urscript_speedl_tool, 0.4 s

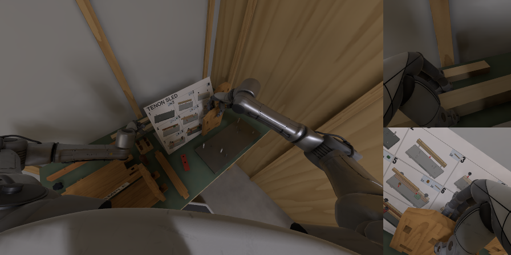R 125 519 493, -11 99 -2, -62 -5 78, 42, tips 14 22 134, 25 80 135, 6 80 135, -12 80 131. L -304 666 476, 30 88 37, 67 9 -74, 24, tips 15 -26 134, 25 -66 136, 7 -66 135, -10 -67 131. Base. Head 6 53. Camera 1509, 0 80 59, 100 0 0

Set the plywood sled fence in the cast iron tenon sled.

speedl(in_tool([0.004, 0.001, -0.048, 0.00, 0.00, 0.00]), a=5) # right
rq_move(143) # right
set_thumb([0.000, -0.005, 0.000]) # right
set_index([0.000, 0.005, 0.000]) # right
set_middle([0.000, 0.005, 0.000]) # right
set_ring([0.000, 0.005, 0.000]) # right
speedl(in_tool([0.000, 0.000, 0.000, 0.00, 0.00, 0.00]), a=5) # left
rq_move(234) # left
set_thumb([0.000, 0.000, 0.000]) # left
set_index([0.000, 0.000, 0.000]) # left
set_middle([0.000, 0.000, 0.000]) # left
set_ring([0.000, 0.000, 0.000]) # left
set_base([0.000, 0.000, 0.000])
set_head([0.00, 0.00])
